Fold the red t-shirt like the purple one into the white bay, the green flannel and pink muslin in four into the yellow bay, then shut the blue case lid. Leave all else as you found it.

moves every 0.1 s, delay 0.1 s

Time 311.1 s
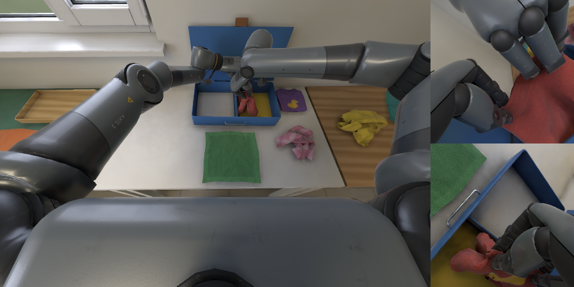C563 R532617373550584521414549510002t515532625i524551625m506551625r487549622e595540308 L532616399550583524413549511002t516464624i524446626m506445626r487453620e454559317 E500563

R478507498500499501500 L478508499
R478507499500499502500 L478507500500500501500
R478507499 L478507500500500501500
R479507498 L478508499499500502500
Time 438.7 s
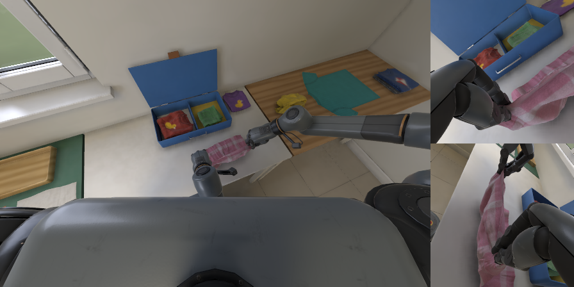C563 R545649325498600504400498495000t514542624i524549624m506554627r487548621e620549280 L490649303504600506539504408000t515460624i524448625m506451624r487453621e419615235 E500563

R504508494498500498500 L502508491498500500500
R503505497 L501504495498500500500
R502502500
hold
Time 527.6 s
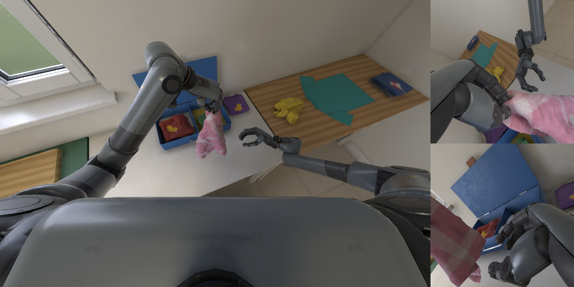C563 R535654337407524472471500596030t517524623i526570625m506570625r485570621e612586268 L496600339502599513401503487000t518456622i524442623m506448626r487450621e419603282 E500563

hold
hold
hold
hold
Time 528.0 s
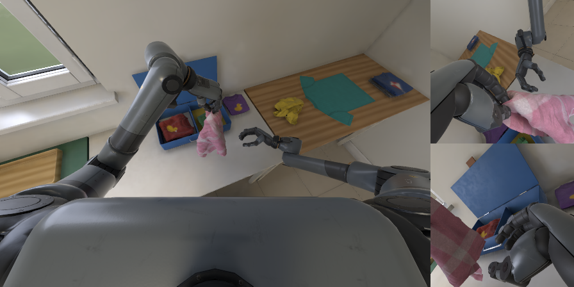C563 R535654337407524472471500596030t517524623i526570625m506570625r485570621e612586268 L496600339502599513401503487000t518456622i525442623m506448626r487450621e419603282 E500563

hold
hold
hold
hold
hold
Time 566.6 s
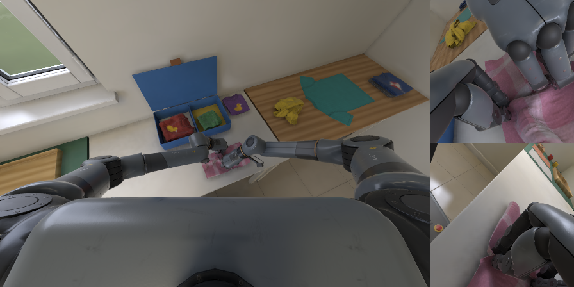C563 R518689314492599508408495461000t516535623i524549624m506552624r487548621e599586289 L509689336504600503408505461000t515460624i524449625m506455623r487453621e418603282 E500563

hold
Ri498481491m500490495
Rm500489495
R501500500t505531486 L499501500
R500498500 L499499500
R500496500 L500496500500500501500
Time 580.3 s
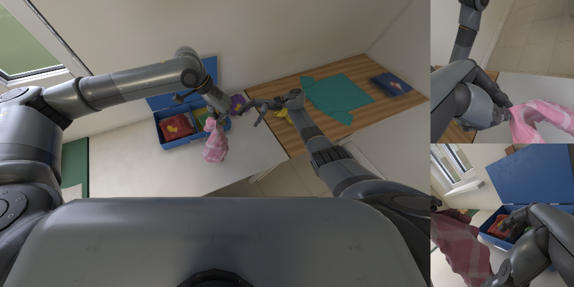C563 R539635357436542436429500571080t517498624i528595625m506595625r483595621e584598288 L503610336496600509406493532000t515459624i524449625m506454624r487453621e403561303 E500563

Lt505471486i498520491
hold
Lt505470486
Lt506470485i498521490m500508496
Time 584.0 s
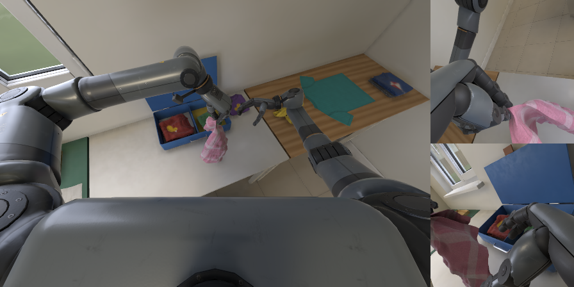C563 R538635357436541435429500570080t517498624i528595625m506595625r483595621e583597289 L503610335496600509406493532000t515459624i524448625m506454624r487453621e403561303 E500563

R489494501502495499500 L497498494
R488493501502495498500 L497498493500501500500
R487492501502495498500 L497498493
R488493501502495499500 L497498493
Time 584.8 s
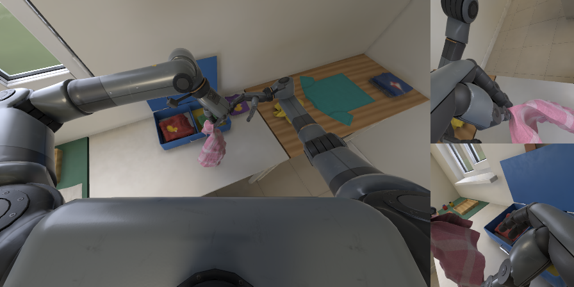C563 R528629358449549430419499558080t517498624i528595625m506595625r483595621e580594294 L501609330496599509406493534000t515459624i524448625m506454624r487453621e400560300 E500563

R488493501502495499500 L497498494
R488493501502495499500 L497498493500501500500
R488494500502495498500 L497498493
R488493501503495498500 L497498493m500508495
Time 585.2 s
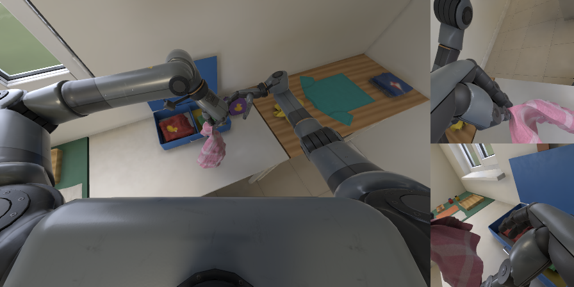C563 R523627359455552427415499552080t517498624i528595625m506595625r483595621e577592298 L499608327496599510407493536000t515459624i524448625m506454624r487453621e398560299 E500563

R488493501503495499500 L497498493499501501500
R488493501502495499500e490496505 L497498493
R488493501502496498500 L498497494500501500500
R490494501502496498500 L498498495
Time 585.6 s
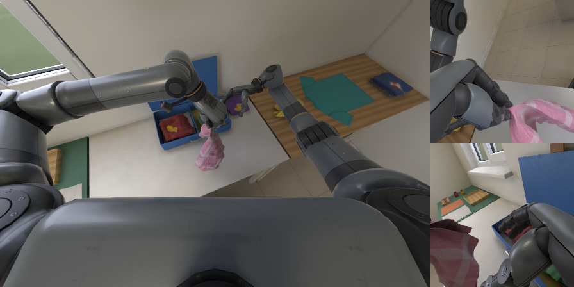C563 R517624359462556426411500545080t517498624i528595625m506595625r483595621e573589301 L498607324496599509407493537000t515459624i524448625m506454624r487453621e397559298 E500563

R493496500501497499500 L499499496
hold
R499499500
L500500500
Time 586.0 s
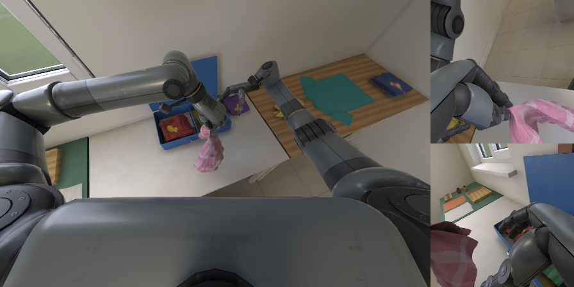C563 R515622359466557426409500542080t517498624i528595625m506595625r483595621e571588302 L498607323496599509407493537000t515459624i524448625m506454624r487453621e396559297 E500563

hold
hold
hold
hold
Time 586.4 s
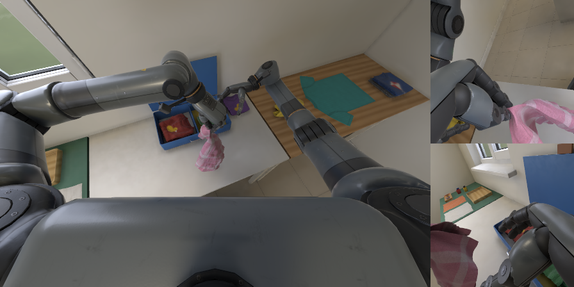C563 R515622359465557426409500542080t517498624i528595625m506595625r483595621e571588303 L498607323496599509407493537000t515459624i524448625m506454624r487453621e396559297 E500563

hold
hold
hold
hold
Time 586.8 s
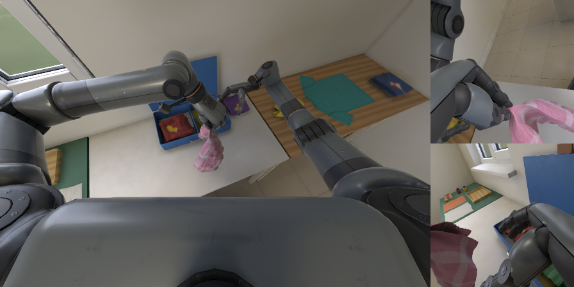C563 R515622359465557426409500542080t517498624i528595625m506595625r483595621e571588302 L498607323496599509407493537000t515459624i524448625m506454624r487453621e396559297 E500563

hold
hold
hold
hold
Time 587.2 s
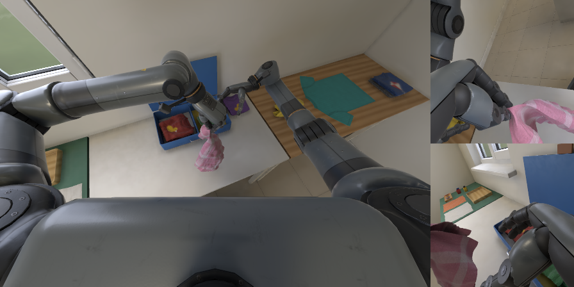C563 R515622359465557426409500542080t517498624i528595625m506595625r483595621e571588302 L498607323496599509407493537000t515459624i524448625m506454624r487453621e396559297 E500563

hold
hold
hold
hold
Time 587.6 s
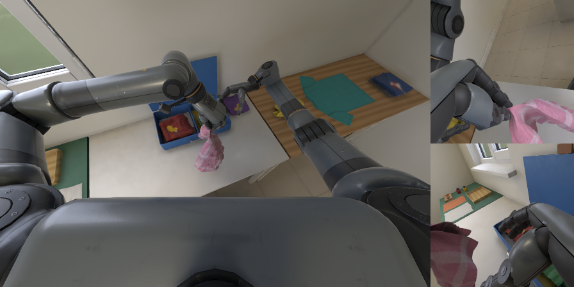C563 R515622359465557426409500542080t517498624i528595625m506595625r483595621e571588302 L498607323496599509407493537000t515459624i524448625m506454624r487453621e396559297 E500563

hold
hold
R497499498501498500500
R493498497502495500500
R488496496502493500500
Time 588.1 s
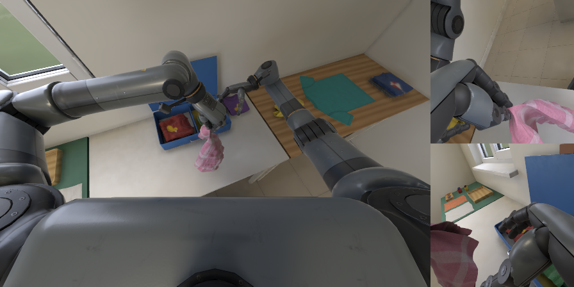C563 R514622359467558426409500540080t517498624i528595625m506595625r483595621e571588303 L498607323496599509407493537000t515459624i524448625m506454624r487453621e396559297 E500563

R485495495503492499500
R484495494503491499500
R483495493503491499500
R484496494503491499500
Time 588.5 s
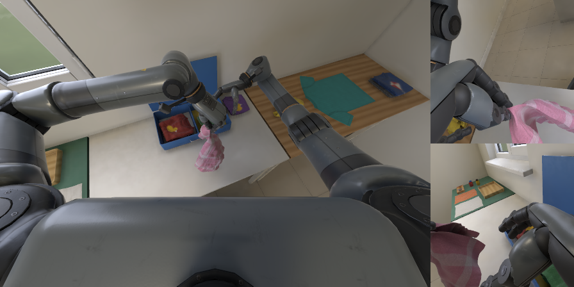C563 R508620356477561424404499528080t517498624i528595625m506595625r483595621e567586305 L498607323496599509407493537000t515459624i524448625m506454624r487453621e396559297 E500563

R484495494503491499500
R484495494503491499500
R484495494504491500500
R484495493504491500500
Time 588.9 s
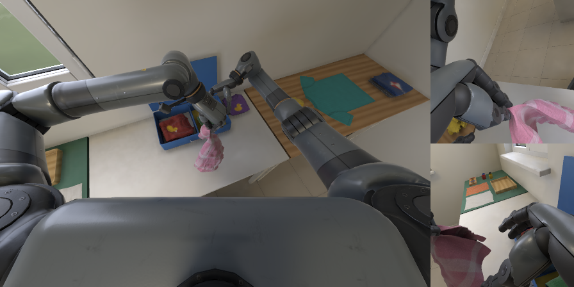C563 R501618354489565425401500515080t517498624i528595625m506595625r483595621e561583308 L498607323496599509407493537000t515459624i524448625m506454624r487453621e396559297 E500563

R485495493503492499500
R487496495502493499500
R491497497502495500500
R496498498
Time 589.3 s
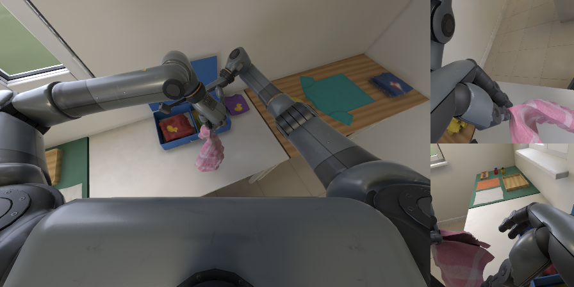C563 R496617351498569427400500503080t517498624i528595625m506595625r483595621e556580310 L498607323496599509407493537000t515459624i524448625m506454624r487453621e396559297 E500563

R499499499500499500500
hold
hold
hold
hold
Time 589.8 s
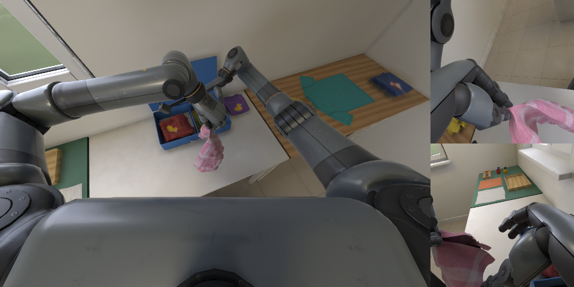C563 R495616351499569427400500501080t517498624i528595625m506595625r483595621e555579310 L498607323496599509407493537000t515459624i524448625m506454624r487453621e396559297 E500563

hold
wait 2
R498501497t500501500i500499500m500498500r500498500
R496503493t500504500i500496500m500495500r500496500
R495505489r500496500
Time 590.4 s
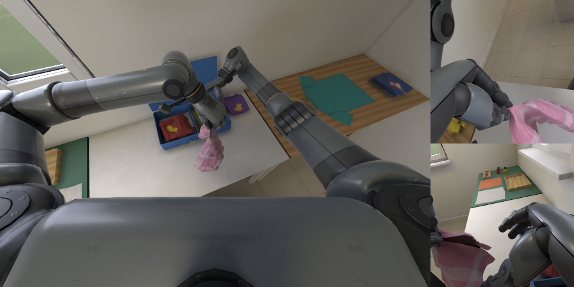C563 R495616351499569427400500502080t517498624i528595625m506595625r483594621e555580310 L498607323496599509407493537000t515459624i524448625m506454624r487453621e396559297 E500563

R494506487t500504500i500496500m500496500r500496500
R494507485t500499500i500501500m500499500
R495507485t500507500i500497500m500498500
R496508486t500501500i500499500m500499500
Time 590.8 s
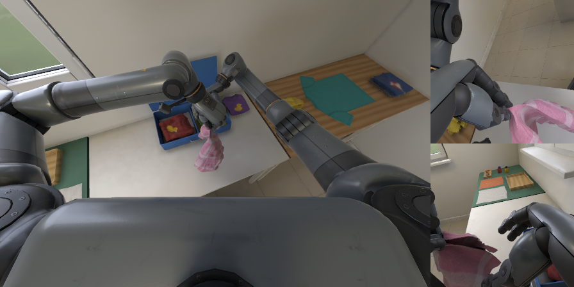C563 R492619345499569428400500501071t517502624i528591625m506590625r484590621e558585307 L498607323496599509407493537000t515459624i524448625m506454624r487453621e396559297 E500563

R497509487t500505500i500498500m500498500
R499510487t500514500i499492500m500496500
R499510487t500501500i500499500m500499500
R500510487t500496500m500502500
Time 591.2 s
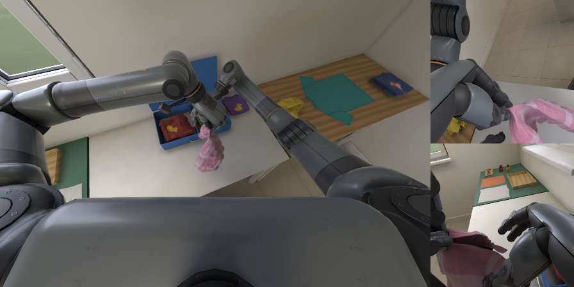C563 R491623339499569428400500502063t517508624i527588625m506588625r484589621e561590303 L498607323496599509407493537000t515459624i524448625m506454624r487453621e396559297 E500563

R500511488m500503500
R500510490
R501507493
hold
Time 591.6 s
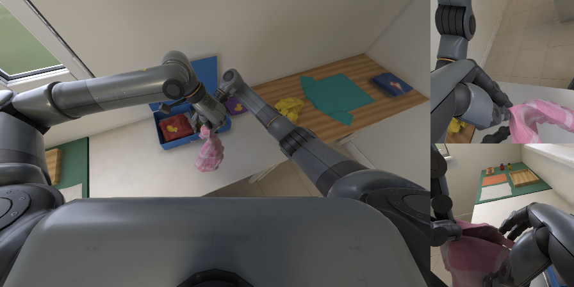C563 R491628334499569428400500502067t517505624i527588625m506589625r484589621e563594299 L498607323496599509407493537000t515459624i524448625m506454624r487453621e396559297 E500563

R500500499
hold
R500500500
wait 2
R500500499i500499500m500497500r500498500
R501501499t500506500i499493500m500492500r501492500
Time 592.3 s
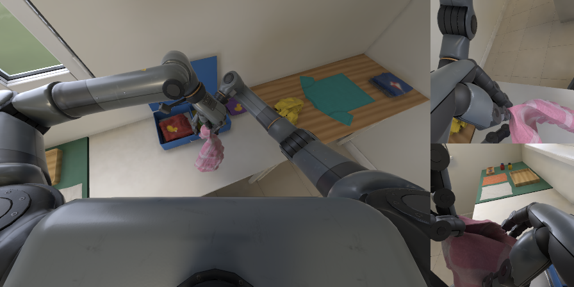C563 R491629333499569428400500502068t517505624i527588625m506589625r484589621e563595298 L498607323496599509407493537000t515459624i524448625m506454624r487453621e396559297 E500563

R501502499t500510500i499490500m500488500r501489500
R501503498i499489500m500488500r501488500
R502503497t500509500i499490500m500493500r501490500
R502503498t500509500i499494500m500495500r500495500
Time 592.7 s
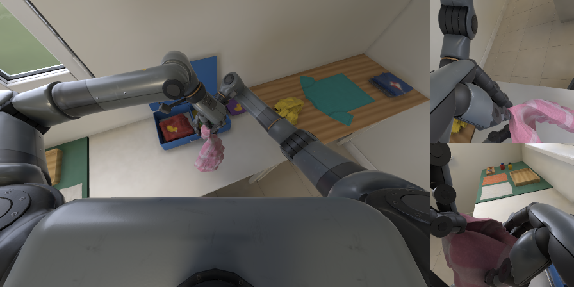C563 R491630332499569428400500502047t517513624i526578625m506577625r485577621e564595298 L498607323496599509407493537000t515459624i524448625m506454624r487453621e396559297 E500563

R502503498t500502499i500496499r501494500
R502503498t501514497i499489498m500492499r501493500
R501503498t502525493i499483496m500489497r501492500
R501502498m500490497
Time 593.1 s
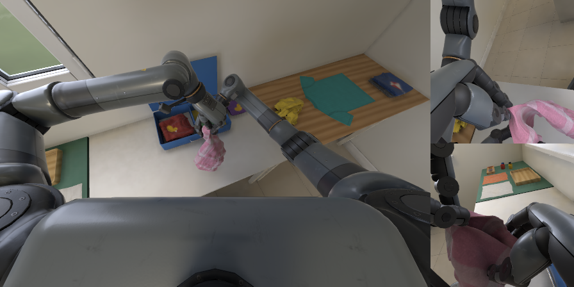C563 R492631332499569428400500502029t517524623i525568624m506570624r485569621e565596297 L498607323496599509407493537000t515459624i524448625m506454624r487453621e396559297 E500563

R501502498t501511497i499492498m500493499r501494500
R502503498t499498502i500498501m500496501r501493500
R501502498t499492504i500501502
R501501498t499492503r500495500
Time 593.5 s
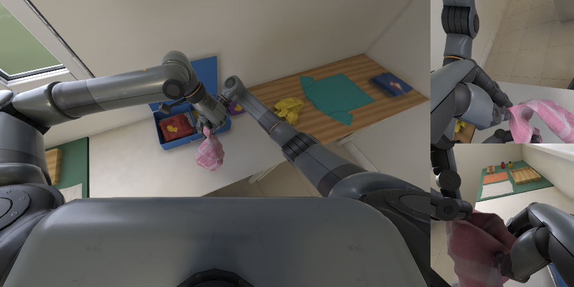C563 R493632331499569428400500502004t518538620i524557622m506561623r486561621e565597296 L498607323496599509407493537000t515459624i524448625m506454624r487453621e396559297 E500563

Ri500500501m500498501r500495500
Rt500496501i500500501
hold
Rt500498501r500498499
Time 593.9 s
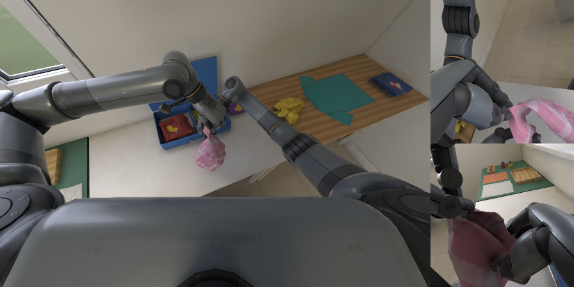C563 R493632331499569428400500502011t517531622i525558624m506559624r487556621e566597296 L498607323496599509407493537000t515459624i524448625m506454624r487453621e396559297 E500563

Rm500499500r500498500
R500500500
Rt500499500
Rr500499500
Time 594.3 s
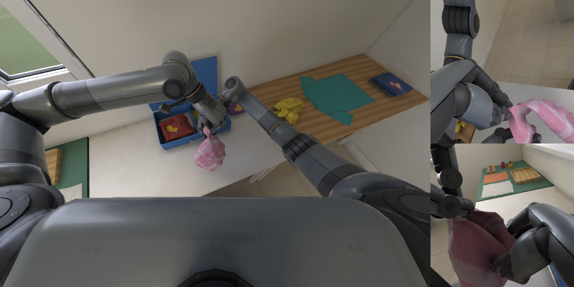C563 R493632331499569428400500502012t517530623i525558624m506558624r487554621e565597296 L498607323496599509407493537000t515459624i524448625m506454624r487453621e396559297 E500563

hold
hold
hold
hold
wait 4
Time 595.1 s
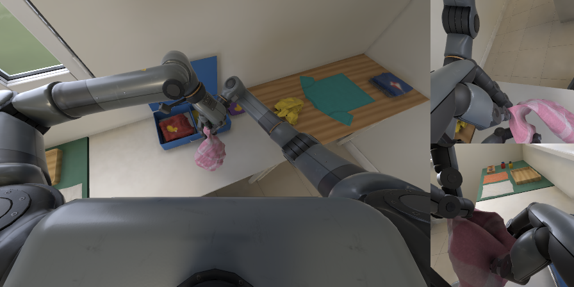C563 R493632331499569428400500502013t517529623i525558624m506558624r487553621e565597296 L498607323496599509407493537000t515459624i524448625m506454624r487453621e396559297 E500563

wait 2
Rt500502500i500499500m500499500
Rt501511498i499494498m500497499
Rt502521494i499488496m500494498
Rt503527489i499484493m500492496r500499500
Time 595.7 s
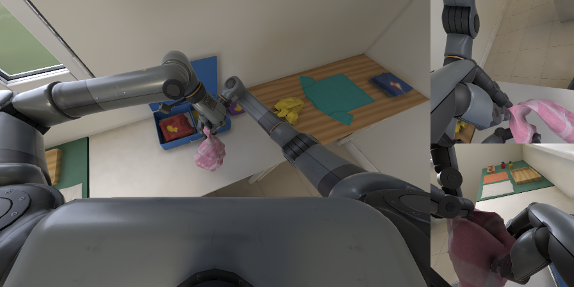C563 R493632331499569428400500502009t517532623i524557624m506557624r487553621e565597296 L498607323496599509407493537000t515459624i524448625m506454624r487453621e396559297 E500563

Rt502522490m500492497r500498500
Ri499486494
Rt503520491m500494498r500498500
Rt503521491i499485494m500494498r500498500
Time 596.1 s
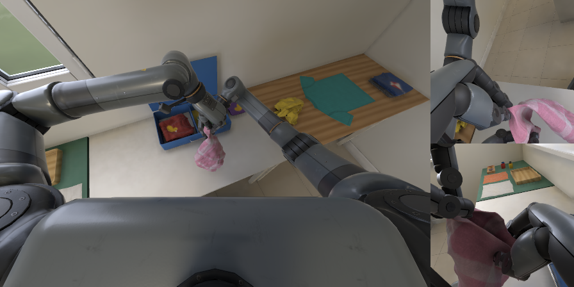C563 R493632331499569428400500502000t517540621i524554623m506553623r487551621e565597296 L498607323496599509407493537000t515459624i524448625m506454624r487453621e396559297 E500563

Ri499484494m500493498
Rt503522490r500498500
Rt503523490i499483493m500492497
Rr500498500
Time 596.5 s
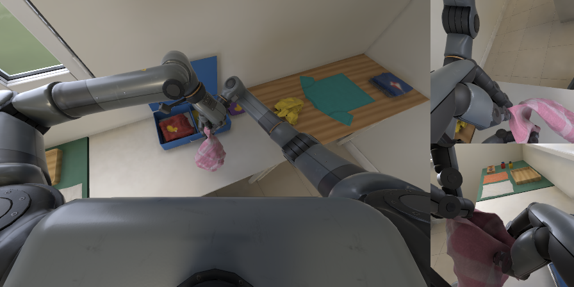C563 R493632331499569428400500502000t517540621i524553624m506552623r487550621e565597296 L498607323496599509407493537000t515459624i524448625m506454624r487453621e396559297 E500563

Rt504524489i499483493
Rt504525488i499482492m500492496
Rm500491496
hold
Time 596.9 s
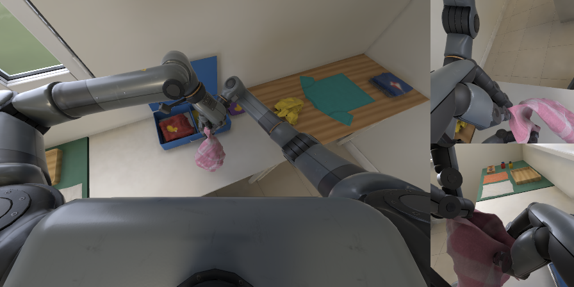C563 R493632331499569428400500502000t517539622i524552624m506551624r487548621e565597296 L498607323496599509407493537000t515459624i524448625m506454624r487453621e396559297 E500563

hold
R501499504501502500500t504526488 L500499500
R502497508503505499500 L499499501
R504495513504507499500 L499498503501499500500
R506493516504509499500 L499498504501498500500
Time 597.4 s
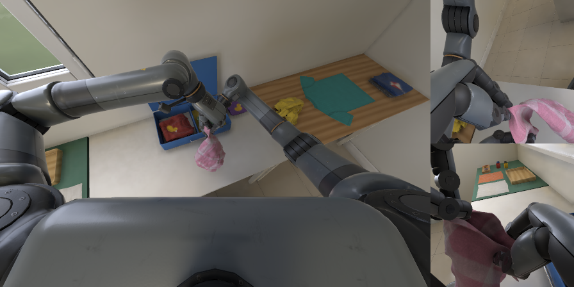C563 R493631333496571430400501506000t517539622i524552624m506551624r487548621e567597296 L497606323496599509407493537000t515459624i524448625m506454624r487453621e396559297 E500563

R507492517505510499500i499482492 L499498504501498500500
R507493516505510498500 L499499504501498500500
R507492515505511498500m500491496 L499499504
R507492514506511499500 L499498504500498500500
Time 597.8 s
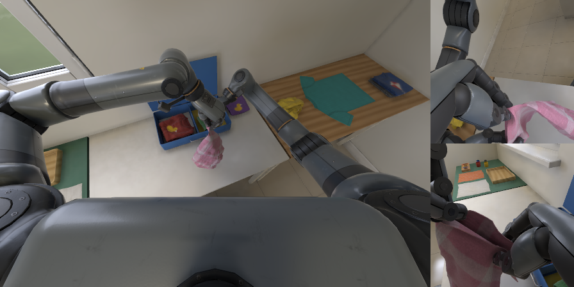C563 R496628341487576436402502522000t517539622i524552625m506551624r487548621e571596296 L497606325496599511406492534000t515459624i524448625m506454624r487453621e395558297 E500563

R508492513506510499500t504527488i499482492 L500497505501498500500
R509492512505510499500 L500498505501498500500
R509492510505510499500 L499498505
R510492508505510498500i498481491m500490495 L499498505500498501500
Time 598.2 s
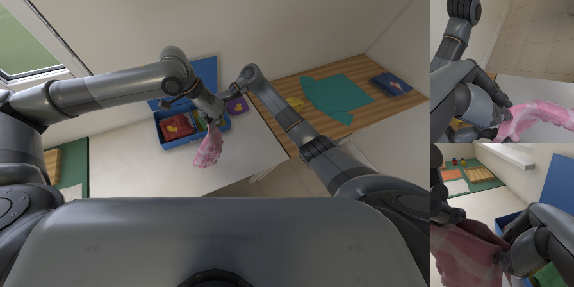C563 R499625346479581445407501537000t517539622i524552625m506551624r487548621e577596293 L497606328496599512405492531000t515459624i524448625m506454624r487453621e395558297 E500563

R511491507505510498500t504528487e512503490 L499497505501498501500
R511491506505511498500 L499498505501497500500
R512491504505511498500 L499498506501496500500
R512490503505511498500 L498498507501496500500
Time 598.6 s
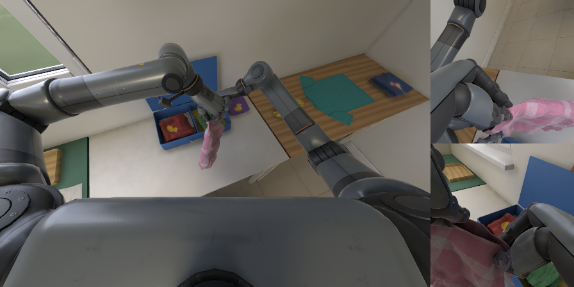C563 R503621350474586456414500551000t517539623i524552625m506551624r487548621e583597289 L496605331495599513404491527000t515459624i524448625m506454624r487453621e395558297 E500563

R512490503505511498500 L499498507501496500500
R512490503505510498500 L499498508501495500500
R513490503505510497500 L499498508501495499500
R513490502505511497500 L499498509501495499500
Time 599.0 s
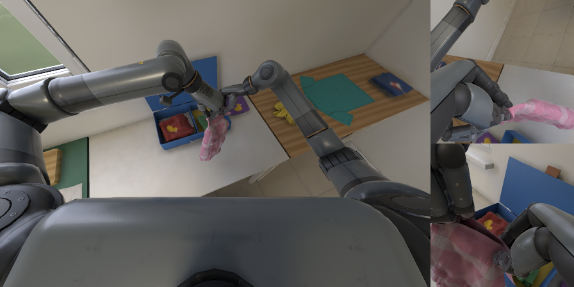C563 R509616351470590468424498565000t517539623i524552625m506551624r487548621e590597285 L496604334494599514402491520000t515459623i524448625m506454624r487453621e395557297 E500563

R511489500505511498500e502510485 L499499509501495500500e500496501
R511488499506510498500e477529478 L499499509501495500500
R513488499506510498500e465534477 L498498509501496500500
R514488499505511497500e467527480 L498498509501496500500
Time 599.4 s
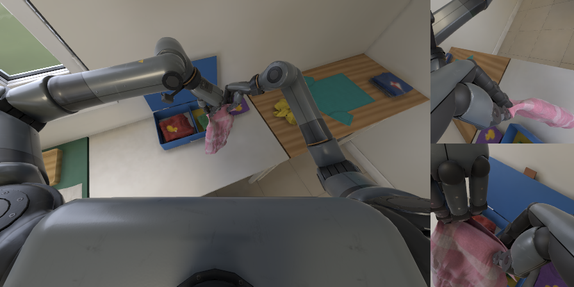C563 R514612352469593480435494576000t517539623i524552625m506551624r487548621e589602277 L496603338494599515401492513000t515458623i524448625m506454624r487453621e395556297 E500563

R511491499503509497500e476517486 L498499508501496500500
R509494499502506498500e485510491 L498499506500497500500
R507497500502503499500e493505495
hold
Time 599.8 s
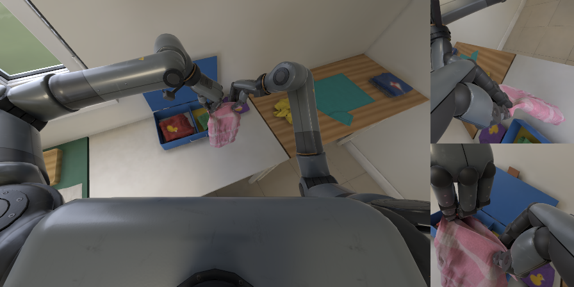C563 R518608351470595489445492583000t517539623i524552625m506551624r487548621e578611270 L496602342494599516401493509000t515457623i524447626m506453624r487453621e396556298 E500563

R502499501i498480491 L498501500
hold
hold
hold
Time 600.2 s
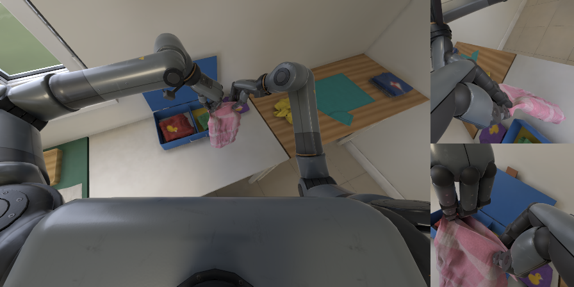C563 R519608351470595489445492583000t517539623i524552625m506551624r487548621e577611270 L496602342494599516401493509000t515457623i524447626m506453624r487453621e396556298 E500563

hold
hold
hold
hold
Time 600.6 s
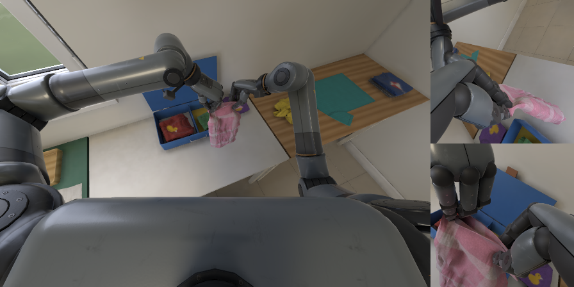C563 R519608351470595489445492583000t517539623i524552625m506551624r487548621e577611270 L496602342494599516401493509000t515457623i524447626m506453624r487453621e396556298 E500563

hold
hold
hold
hold
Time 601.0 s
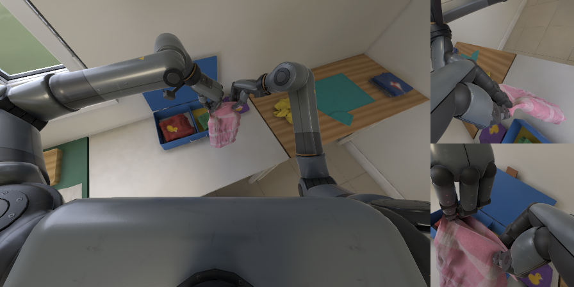C563 R519608351470595489445492583000t517539623i524552625m506551624r487548621e577611270 L496602342494599516401493509000t515457623i524447626m506453624r487453621e396556298 E500563

hold
hold
R500496503 L496497502500499501500
R498491506 L495492506
R496486511501499501500 L494488510501498501500
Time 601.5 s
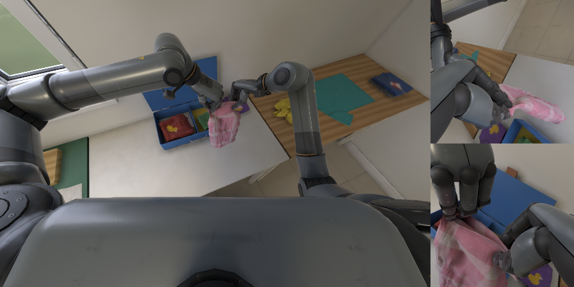C563 R518607352470595489445492583000t517539623i524552625m506551624r487548621e577611270 L496602342494599516401493508000t515457623i524447626m506453624r487453621e396556298 E500563

R494485514501498501500 L494486513501498501500
R494487515502498501500 L493488515501498501500
R493492516502498501500 L493493517501498501500
R493495517502499502500 L492496517501498501500
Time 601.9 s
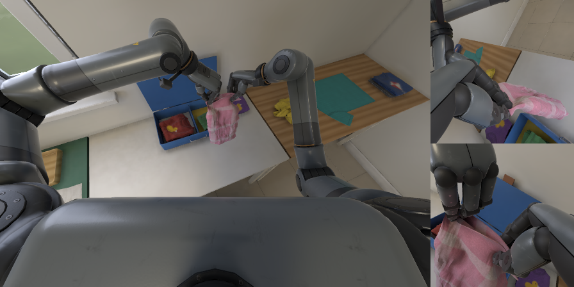C563 R516602357469595491444490582000t517539623i524552625m506551624r487548621e576608277 L494596348493598517400492505000t515457623i524447626m506453624r487453621e396553299 E500563

R493497517 L492498517502499501500
R493498517502500501500 L492499517502499501500
R492498518502500501500 L492499518502498501500
R492499519502500501500 L492499519
